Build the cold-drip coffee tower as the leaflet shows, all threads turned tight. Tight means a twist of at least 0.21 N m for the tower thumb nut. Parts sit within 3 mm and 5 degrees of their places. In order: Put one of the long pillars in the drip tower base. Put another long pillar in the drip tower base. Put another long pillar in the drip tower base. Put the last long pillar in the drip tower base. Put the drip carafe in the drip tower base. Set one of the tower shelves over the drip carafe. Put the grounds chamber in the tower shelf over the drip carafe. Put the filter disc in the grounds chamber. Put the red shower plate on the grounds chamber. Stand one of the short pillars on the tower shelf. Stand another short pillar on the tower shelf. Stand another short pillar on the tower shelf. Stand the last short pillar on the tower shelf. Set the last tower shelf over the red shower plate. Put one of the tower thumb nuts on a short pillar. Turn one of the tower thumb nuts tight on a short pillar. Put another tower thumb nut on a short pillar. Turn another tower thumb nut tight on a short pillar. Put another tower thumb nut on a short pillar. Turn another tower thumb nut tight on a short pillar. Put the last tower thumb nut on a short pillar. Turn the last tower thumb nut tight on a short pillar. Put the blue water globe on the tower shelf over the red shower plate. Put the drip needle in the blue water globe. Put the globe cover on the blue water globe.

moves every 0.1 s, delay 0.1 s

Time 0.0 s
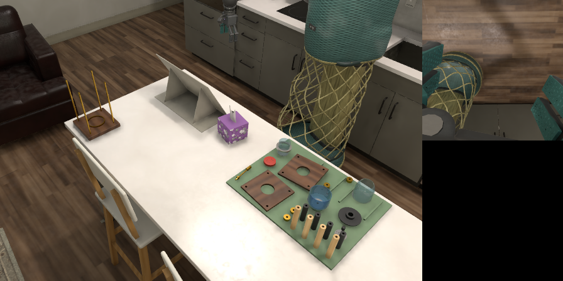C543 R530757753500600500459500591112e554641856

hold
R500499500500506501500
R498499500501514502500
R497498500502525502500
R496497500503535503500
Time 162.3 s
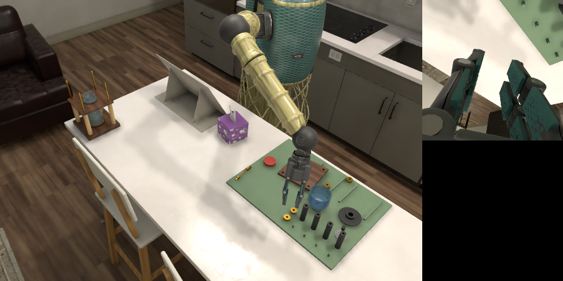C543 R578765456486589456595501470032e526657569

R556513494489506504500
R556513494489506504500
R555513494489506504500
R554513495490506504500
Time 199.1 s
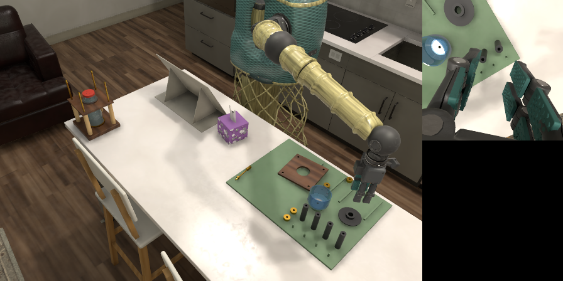C543 R626739443499600500485500401040e563661544

R499513499500501500500
R496528497500503500500
R494546494500504500500
R494556492500505500500
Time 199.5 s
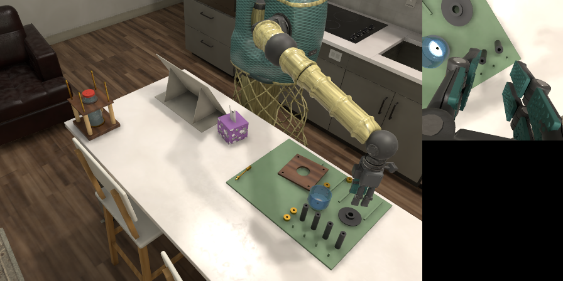C543 R625745443499600500483500401040e563664543

R494557493500505500500
R495550494499504499500
R496536496499503499500
R497522498499502500500
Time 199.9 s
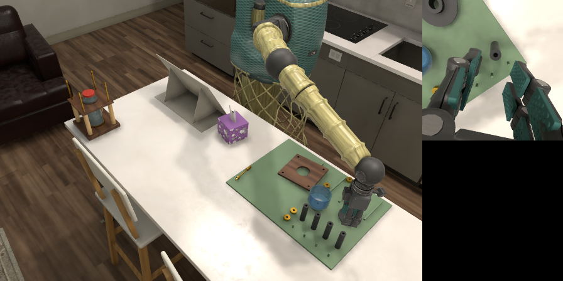C543 R622769439500600500477500403040e565676539

R499510500
hold
hold
hold
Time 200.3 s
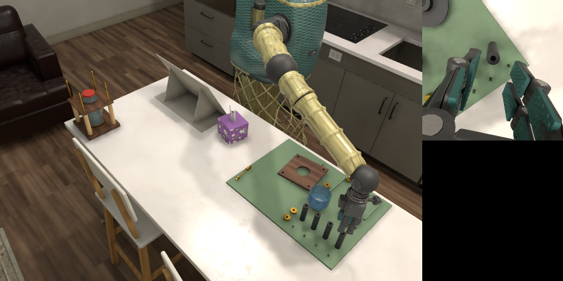C543 R621776438500600500475500403040e565680539

R501506500
R503515500
R504523501
R504526501
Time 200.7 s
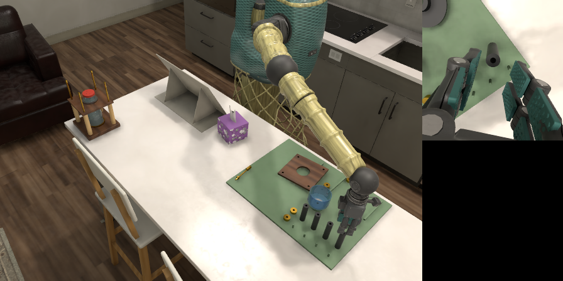C543 R622779438500600500475500403040e566682538

R502526500
R501522500
R500517501
R500511501
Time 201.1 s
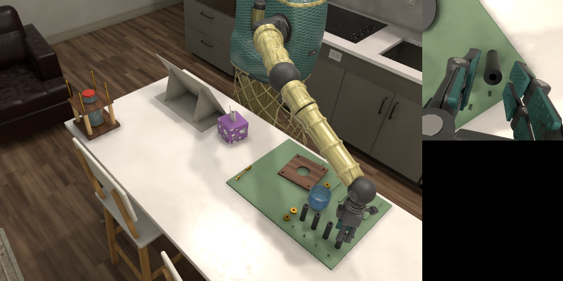C543 R623790438500600500475500403040e569688537

R500505501
hold
hold
R501499501500501500460
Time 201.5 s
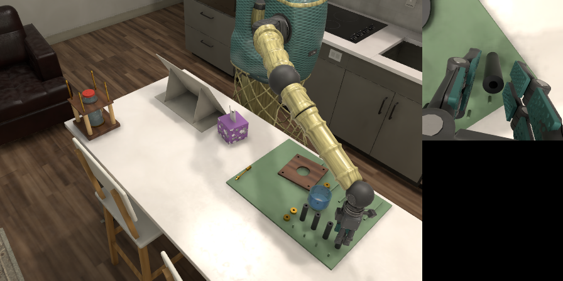C543 R623793438500600500475500403040e569690537

hold
hold
hold
hold
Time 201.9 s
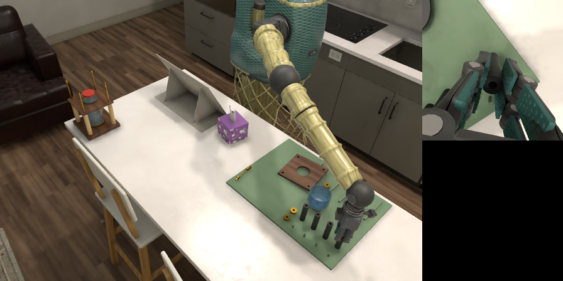C543 R623793438500600500474500403017e569690537

hold
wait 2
R500485501
R500471501
R500459505500499500500
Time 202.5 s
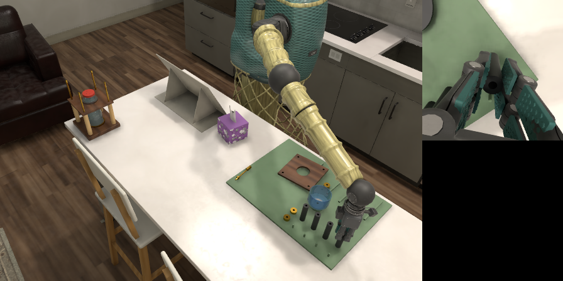C543 R623789438500600500474500403017e568689537

R499452509
R499446516500498500500
R499443523499497500500e477453514
R498440527499497501500e476454516
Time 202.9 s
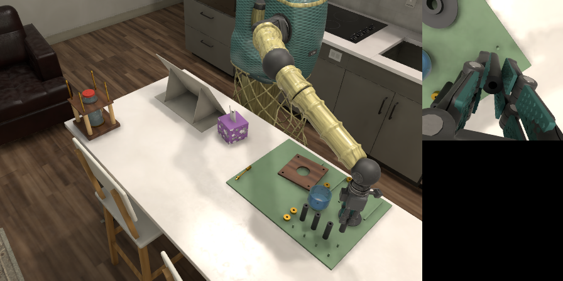C543 R622768443500600498477498403017e562675540

R498439527500497501500e476460517
R499440526500496501500
R499442525500497501500
R499447524499497501500
